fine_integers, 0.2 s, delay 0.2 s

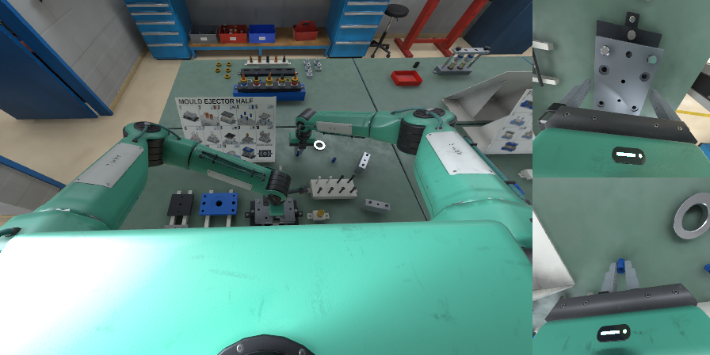R 659 -178 30, 0 1 -100, -1 -100 -1, 15. L 350 -43 73, 0 0 -100, -100 1 0, 110. Base. Head -2 61. Camera 122 -3 750, 48 -1 -88, -3 -100 0
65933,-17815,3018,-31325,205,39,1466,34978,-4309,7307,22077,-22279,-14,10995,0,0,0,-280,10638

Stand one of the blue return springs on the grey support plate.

64260,-17195,5562,-31335,205,25,878,36106,-2960,9368,23074,-21230,-63,11000,0,0,0,-276,10638
